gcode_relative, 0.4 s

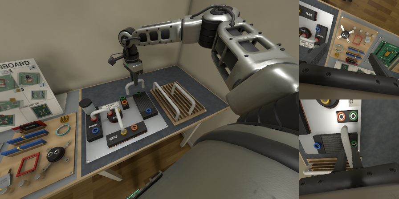R 512 -212 145, -1 0 -100, 100 3 -1, 15. L 389 238 294, 0 0 -100, 0 100 0, 110. Base. Head -33 47. Camera 107 -43 471, 57 -37 -73, -54 -84 0

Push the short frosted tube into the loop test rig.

T1 G91 G1 X19.5 Y24.4 Z-14.2 A0.0 B-0.2 C-7.9 S0.0
